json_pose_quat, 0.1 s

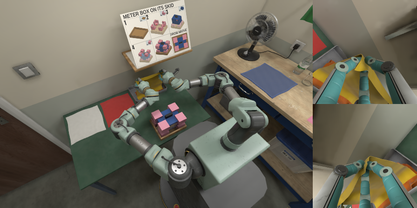R 717 -103 210, 96 0 -27, -27 0 -96, 0, tips 0 -9 148, 4 5 149, -7 5 149. L 724 93 210, 96 0 -27, 27 0 96, 1, tips 0 8 149, 5 -7 148, -6 -7 149. Base. Camera -21 359 993, 51 -29 -81, -50 -87 0
{"right": {"position": [0.717, -0.103, 0.210], "rotation": [0.428, -0.565, 0.563, -0.425], "gripper": 0.000, "thumb": [0.000, -0.009, 0.148], "index": [0.004, 0.005, 0.149], "middle": [-0.007, 0.005, 0.149]}, "left": {"position": [0.724, 0.093, 0.210], "rotation": [0.426, 0.563, 0.565, 0.427], "gripper": 0.001, "thumb": [0.000, 0.008, 0.149], "index": [0.005, -0.007, 0.148], "middle": [-0.006, -0.007, 0.149]}, "base": [0.000, 0.000, 0.000]}

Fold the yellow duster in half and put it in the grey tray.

{"right": {"position": [0.741, -0.102, 0.186], "rotation": [0.408, -0.579, 0.577, -0.406], "gripper": 0.001, "thumb": [0.000, 0.004, 0.142], "index": [-0.008, -0.005, 0.140], "middle": [0.008, -0.004, 0.140]}, "left": {"position": [0.748, 0.093, 0.186], "rotation": [0.406, 0.578, 0.578, 0.409], "gripper": 0.000, "thumb": [0.000, -0.004, 0.142], "index": [-0.006, 0.003, 0.140], "middle": [0.008, 0.005, 0.140]}}
